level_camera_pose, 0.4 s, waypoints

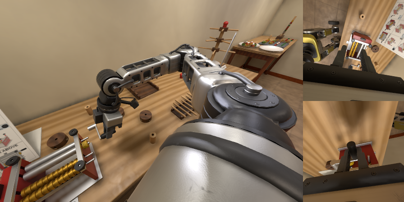R -167 349 206, -25 95 -18, 60 1 -80, 19. L -384 58 -59, 0 100 0, -67 0 74, 37. Base. Head -52 42. Camera 1324, 0 67 74, 100 0 0
R458587302475595482560501420019 L404514235500600500433500574037 B500500500 E500500

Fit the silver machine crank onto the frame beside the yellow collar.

R458595298475595482560500420000
